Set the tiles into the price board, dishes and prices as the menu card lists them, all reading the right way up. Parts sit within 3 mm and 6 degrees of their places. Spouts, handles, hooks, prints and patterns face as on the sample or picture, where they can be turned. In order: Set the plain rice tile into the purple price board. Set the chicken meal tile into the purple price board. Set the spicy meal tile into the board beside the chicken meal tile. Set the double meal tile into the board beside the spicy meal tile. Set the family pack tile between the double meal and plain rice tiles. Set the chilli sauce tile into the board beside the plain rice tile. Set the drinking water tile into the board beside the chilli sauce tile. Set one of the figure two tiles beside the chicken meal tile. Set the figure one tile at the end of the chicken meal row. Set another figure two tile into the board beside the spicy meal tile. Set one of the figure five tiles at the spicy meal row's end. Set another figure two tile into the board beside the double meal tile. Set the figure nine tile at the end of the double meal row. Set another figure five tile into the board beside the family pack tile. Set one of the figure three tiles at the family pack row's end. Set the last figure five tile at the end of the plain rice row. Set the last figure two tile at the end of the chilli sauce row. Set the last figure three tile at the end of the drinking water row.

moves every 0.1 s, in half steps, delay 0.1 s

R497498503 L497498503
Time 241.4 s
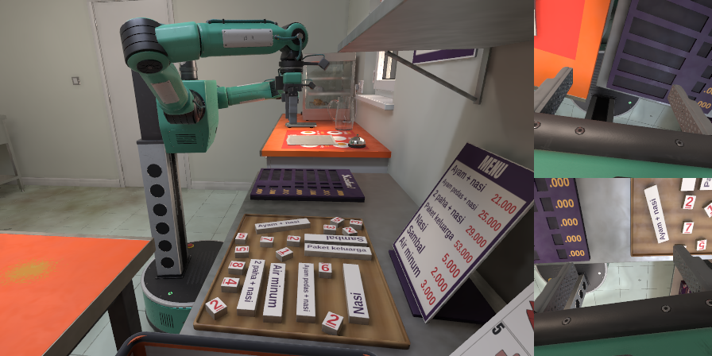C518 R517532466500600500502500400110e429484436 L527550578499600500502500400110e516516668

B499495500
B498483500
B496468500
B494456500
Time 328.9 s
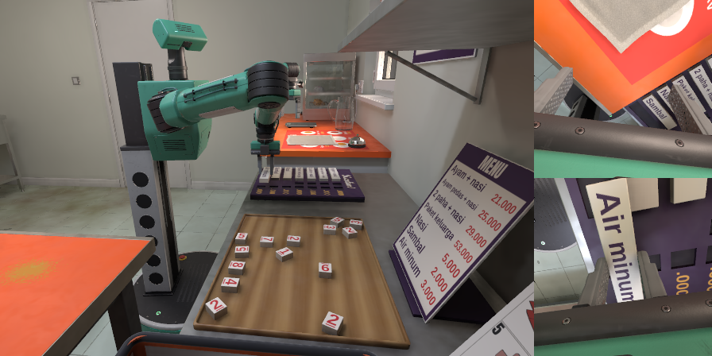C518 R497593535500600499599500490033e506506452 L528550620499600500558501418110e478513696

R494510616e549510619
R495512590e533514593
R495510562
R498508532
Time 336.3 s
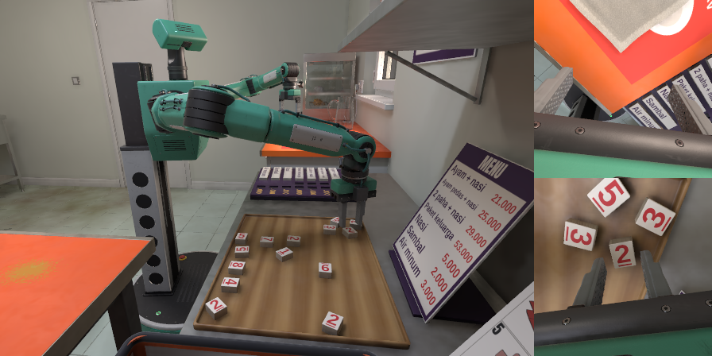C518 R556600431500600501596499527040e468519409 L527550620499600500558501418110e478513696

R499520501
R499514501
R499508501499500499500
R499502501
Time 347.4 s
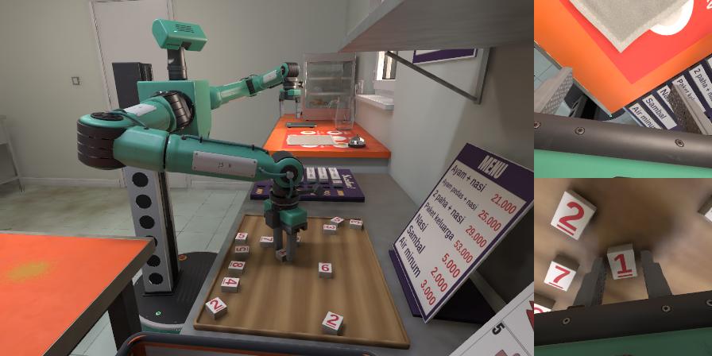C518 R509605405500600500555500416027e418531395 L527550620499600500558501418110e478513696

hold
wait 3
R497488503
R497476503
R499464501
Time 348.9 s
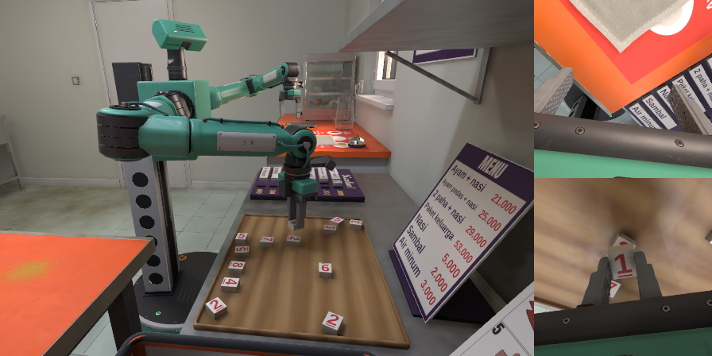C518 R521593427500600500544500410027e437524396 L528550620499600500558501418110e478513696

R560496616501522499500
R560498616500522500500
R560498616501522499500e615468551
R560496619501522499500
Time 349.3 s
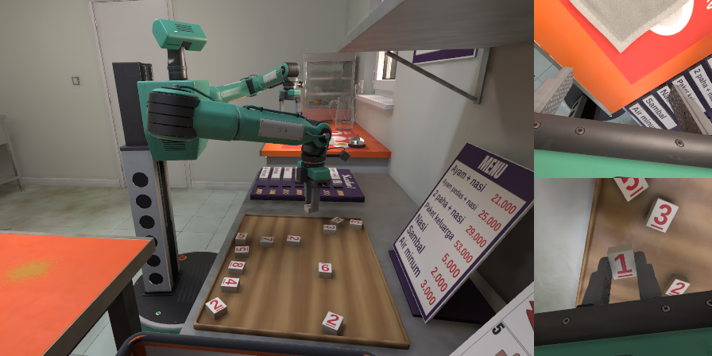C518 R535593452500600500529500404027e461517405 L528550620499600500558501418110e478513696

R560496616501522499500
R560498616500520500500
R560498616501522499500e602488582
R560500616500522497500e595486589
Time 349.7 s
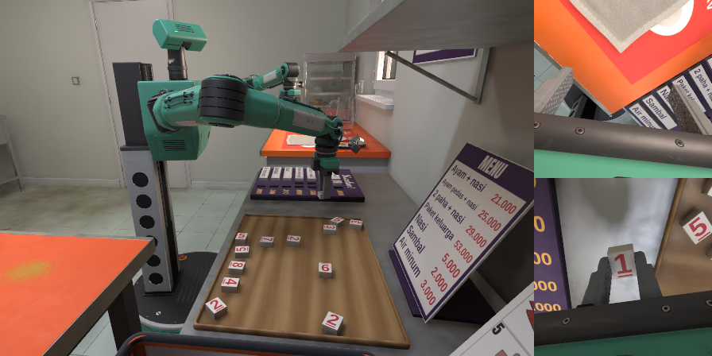C518 R548593478499600500513500401027e483513420 L528550620499600500558501418110e478513696

R559502615500522497500e589494594
R556506612500520500500e579508593
R552508602501520499500e570512591
R539510579501516499500e552510575
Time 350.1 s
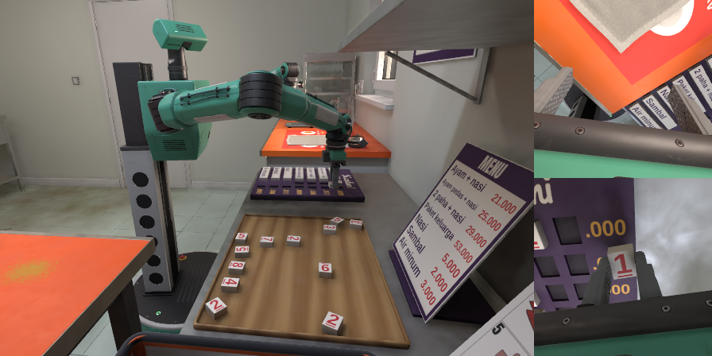C518 R561594502499600500497500400027e501513440 L528550620499600500558500418110e478513696

R528508553501510499500
R515506527
R504504510
hold
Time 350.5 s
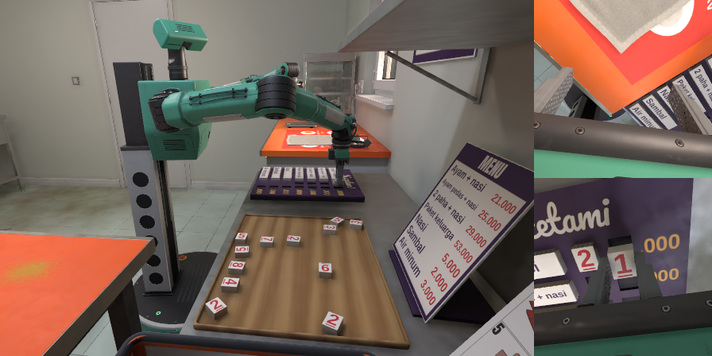C518 R567596513500600501490501400027e505514447 L528550620499600500558500418110e478513696

R499498499
hold
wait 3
R497500497
hold
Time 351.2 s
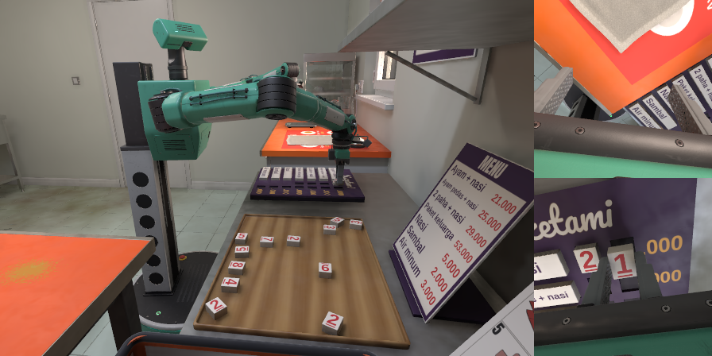C518 R567596513500600501490501400027e505515447 L527550620499600500558500418110e478513696

hold
R499498499
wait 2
R499508499
R499518499
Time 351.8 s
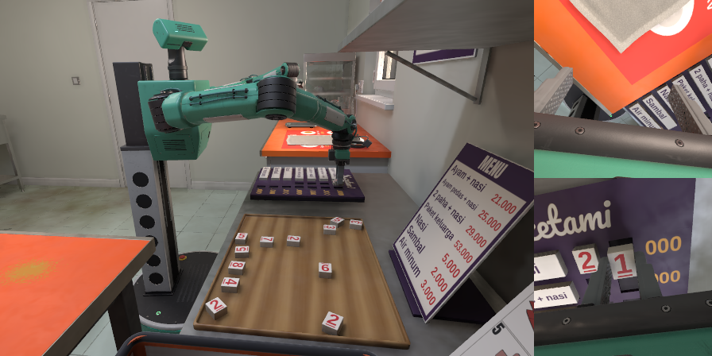C518 R567597512500600501490501400027e505515447 L527550620499600500558500418110e478513696

R497520500
R497518500
R499514499
R499508499
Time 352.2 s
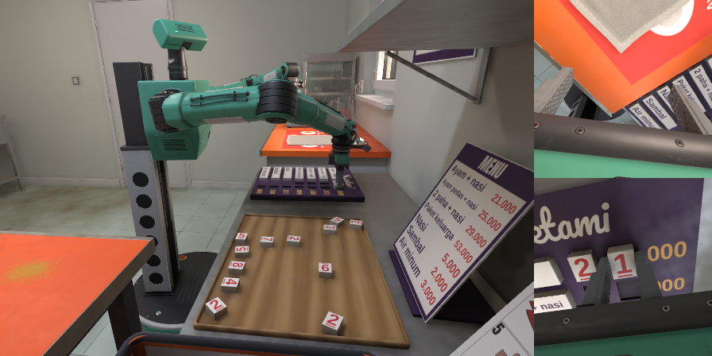C518 R567602512500600501490501400027e506517448 L528550620499600500558500418110e478513696

R497504500
hold
hold
R497500500500502500510
R497500500500502500507
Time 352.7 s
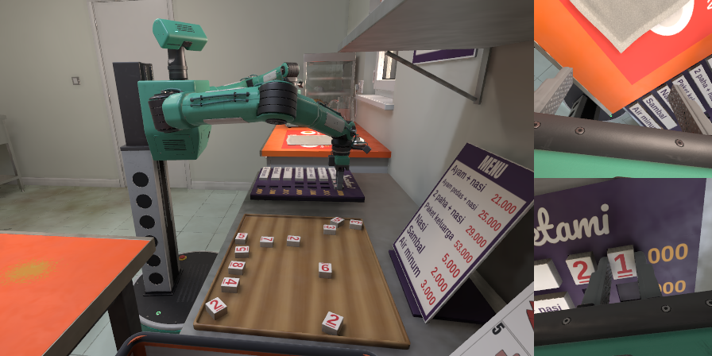C518 R567602512500600501490501400029e506518448 L527550620499600500558500418110e478513696

hold
hold
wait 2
R499492499
R499484499
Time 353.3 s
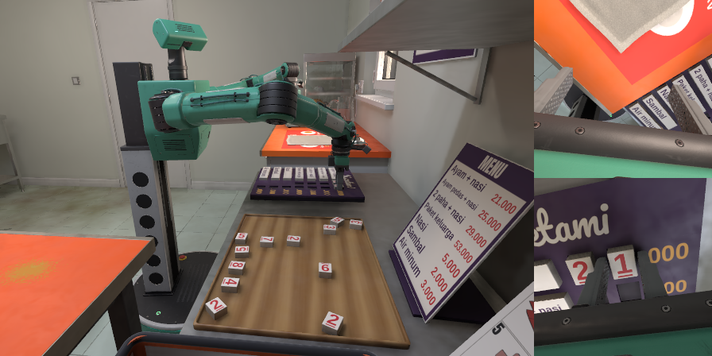C518 R567602512500600501489501401034e506518448 L527550620499600500558500418110e478513696

R499474499
R496470496e497482500
R489468483
R480472467500500500506
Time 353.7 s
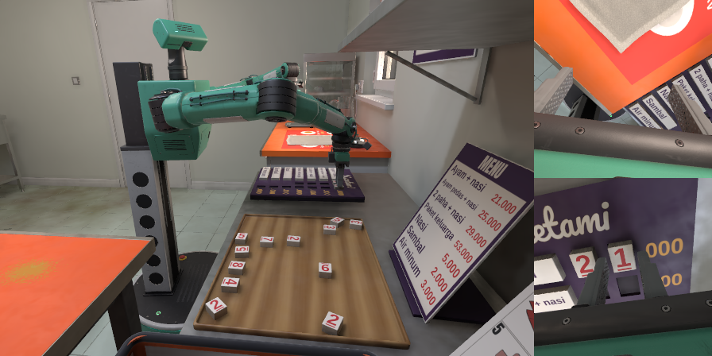C518 R567597512500600501489501401034e504514446 L527550620499600500558500418110e478513696

R466480441
R453490415500502500500
R442496398500504500500e437494419
R438498391500504500500
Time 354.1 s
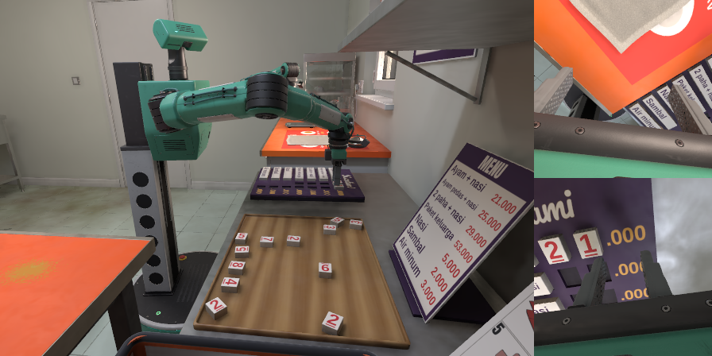C518 R559594497500600501488501401040e493512431 L528550620499600500558500418110e478513696

R437498389500504500500
R437498386499504501500
R437498386499504501500e410510428
R435498388500504500500e404512434
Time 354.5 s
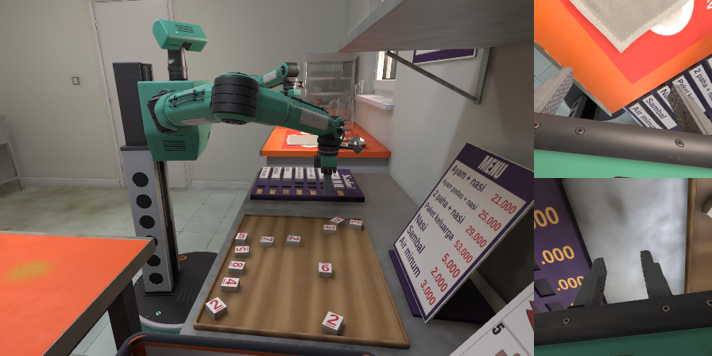C518 R545594473501600501486501401040e473514412 L527550620499600500558500418110e478513696

R434498389500504500500e398518439
R435500388499504501500e397522446
R438500388499506501500
R437502389
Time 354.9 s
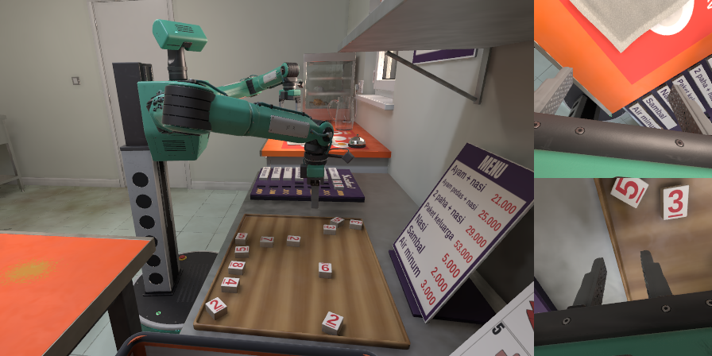C518 R532594448501600501483501402040e450519400 L527549620499600500558500418110e478513696

R438504394499504501500
R443506402499504501500
R457506425
R469506447500502500500
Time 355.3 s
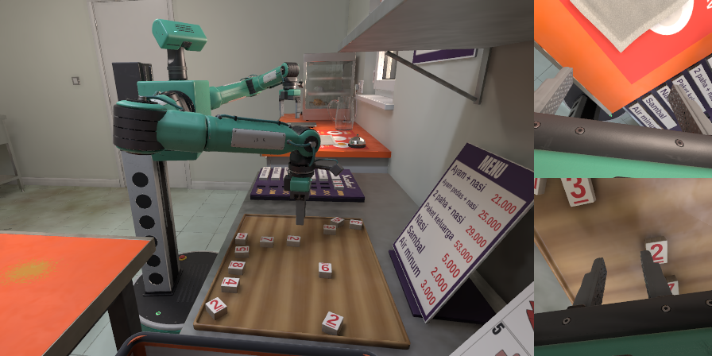C518 R519595426500600501480501402040e430526395 L527549620499600500558500418110e478513696

R484504471
R492502488
R497500500
hold
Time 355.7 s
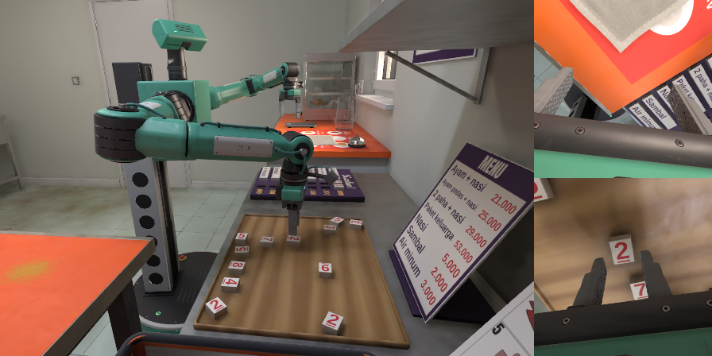C518 R516597420501600501479501402040e427528395 L528550620499600500558501418110e478513696

hold
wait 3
R498498504
hold
hold
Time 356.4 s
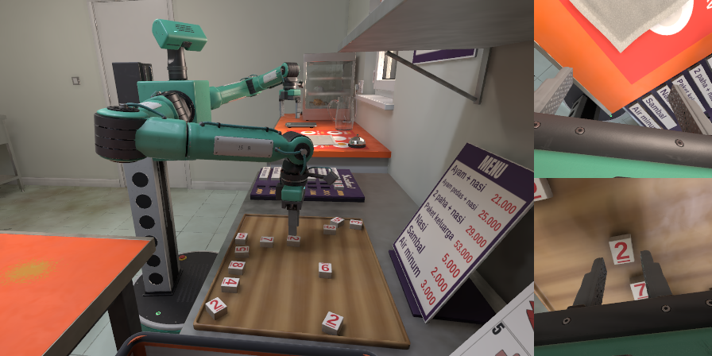C518 R516597420501600501479501402040e427528395 L527550620499600500558501418110e478513696

hold
R499508501
R499522501
R499528501
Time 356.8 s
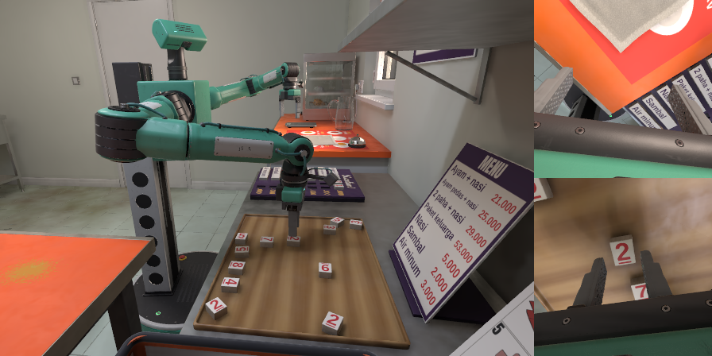C518 R516599421500600501479501402040e428528395 L527550620499600500558501418110e478513696

R499526501
R499520501
R499514501
R499506501
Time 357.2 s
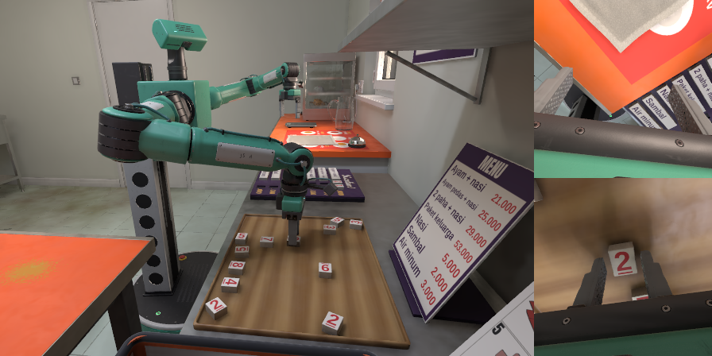C518 R516604421500600501479501402040e429528395 L527550620499600500558501418110e478513696

R497502500
hold
R497498503500500500460
hold
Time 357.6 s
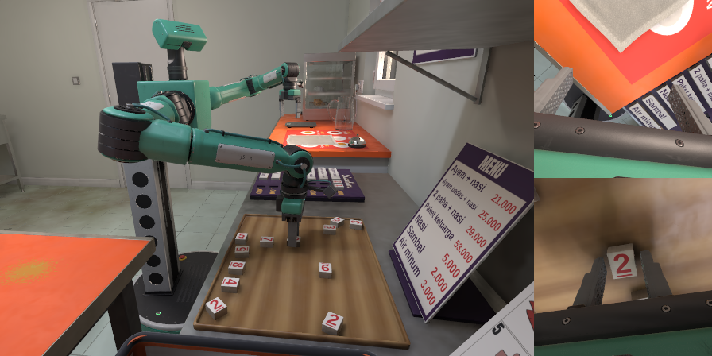C518 R516605421501600501479501402038e429528395 L527550620499600500558501418110e478513696

R499498501
hold
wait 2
R499488501
R499478501
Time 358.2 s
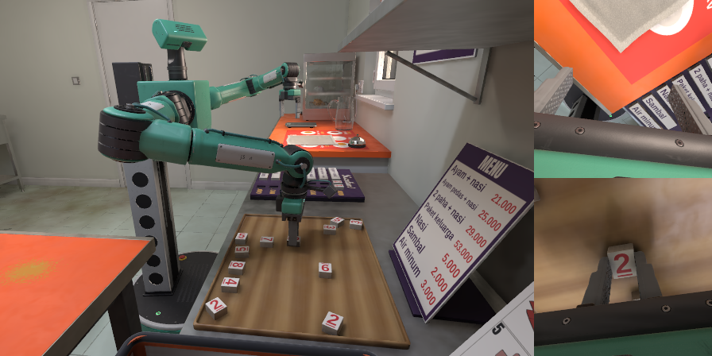C518 R516605421500600501479501402027e429528395 L527550620499600500558501418110e478513696

R497464503
R500456506
R505454517
R512460536
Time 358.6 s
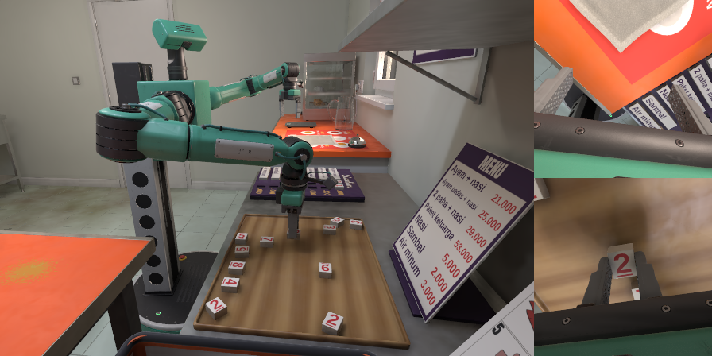C518 R517597421501600501479501402027e428527395 L527549620499600500558501418110e478513696

R521474563e546478508
R530486584499498501500e570470513
R538492602500496500500e583466518
R541496610501496499500e594468527
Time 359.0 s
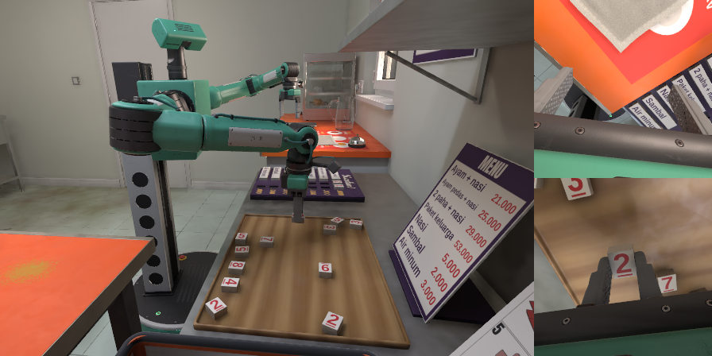C518 R522593436500600500480500402027e441522397 L527550620499600500558501418110e478513696

R539496614500496500500e597464532
R539498614500496500500
R541498613501496499500
R541498613
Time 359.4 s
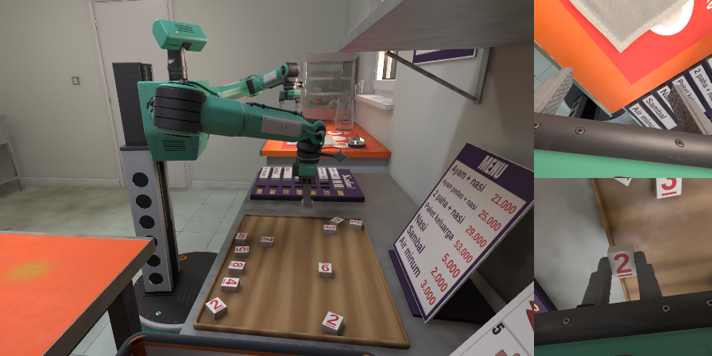C518 R531593460500600500483500401027e462516406 L528550620499600500558501418110e478513696

R541498613501496499500e597476562
R541498613
R541496613500496500500
R539498614500496500500
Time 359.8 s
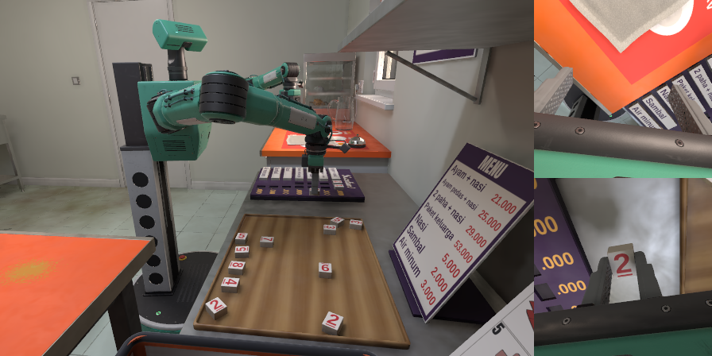C518 R541593485500600500485500401027e483512420 L528550620499600500558501418110e478513696

R541500613e584496586
R539502611501496499500e577496590
R538506607e568502590
R534510597500496497500e560510587
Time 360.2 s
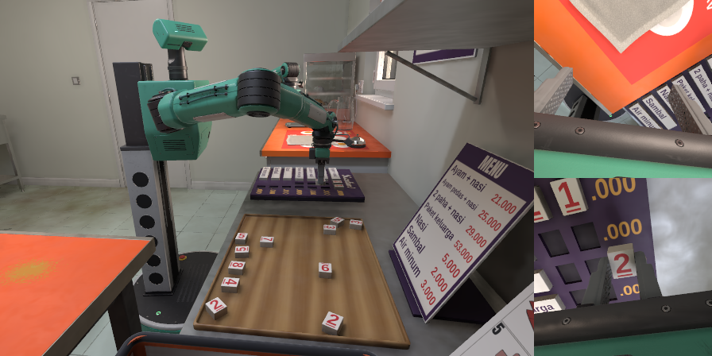C518 R550593509499600500488500401027e500511439 L528550620499600500558501418110e478513696

R528508576e545510571
R518508554501498499500
R511506529
R503506509
